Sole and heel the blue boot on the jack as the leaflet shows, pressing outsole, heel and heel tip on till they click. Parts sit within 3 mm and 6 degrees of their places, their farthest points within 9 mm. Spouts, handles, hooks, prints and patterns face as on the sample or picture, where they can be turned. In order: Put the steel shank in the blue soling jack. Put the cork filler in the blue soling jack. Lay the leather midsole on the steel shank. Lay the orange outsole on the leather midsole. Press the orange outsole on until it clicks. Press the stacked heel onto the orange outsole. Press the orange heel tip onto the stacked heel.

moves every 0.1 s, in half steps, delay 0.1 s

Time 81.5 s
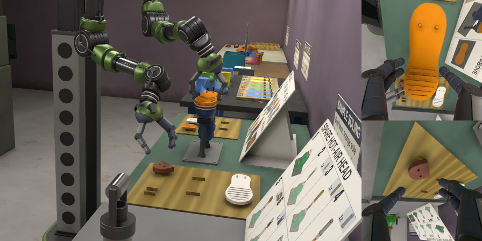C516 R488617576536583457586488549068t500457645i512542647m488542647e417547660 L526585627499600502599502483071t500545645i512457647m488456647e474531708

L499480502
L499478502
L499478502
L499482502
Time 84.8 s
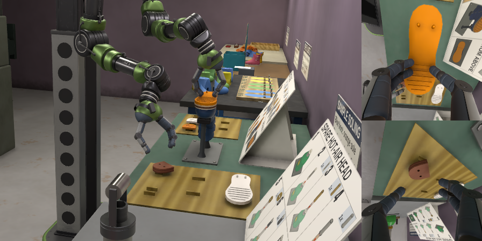C516 R487617576536583456586488549068t500457645i512542647m488542647e417547660 L527582626500600501599500483031t500524645i512476647m488475646e474530707

L497494503t500508502m500496502
L497494503t500508502
L498494504t500502500m500496501
Lt500498499
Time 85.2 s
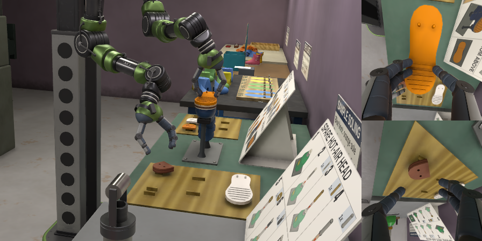C516 R488617575536583457586488549068t500457645i512542647m488542647e417547660 L527582626499600502599502483041t500531647i512473647m488473647e474530707

Lt500497499m500499500
Lm500501499
R499500502t500501500i500499500m500499500 L499496502
R503502499503500503500t500505500i500497500m500497500 L499486502t500499500m500501499
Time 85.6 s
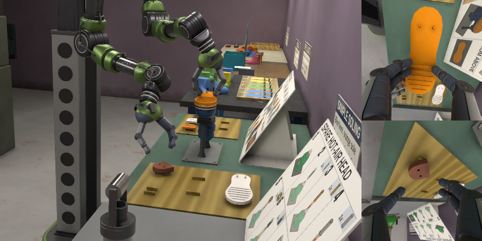C516 R488617576536583457586488549068t500457645i512542647m488542647e417547660 L526581627499600502599502483039t500529646i512473647m488472647e474530707

R503506497506498507500t500501500i500499500m500499500 L498474504t500504500i500496500m500496500
R504508495511496514500m500499500 L495456517496500498500t500512500i500487500m500488500
R505510493517494521500t500499500 L491448531492500494500t500513500i500486500m500487500
R506514492524490526500 L486456551481500489500
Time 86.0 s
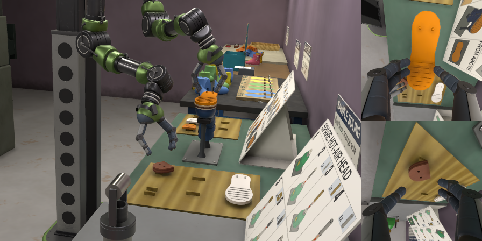C516 R488618575532586461586490550065t500458645i512541647m488541647e419548659 L526577628499600501599501483053t500536646i512466647m488466647e474530707

R507516490528488530500 L486472562470500483500
R507518490532488531500 L485488570464500478500
R508518491534488532500 L485494570463502475500t500501500
R508518492535488530500 L483498573462502472500m500499500
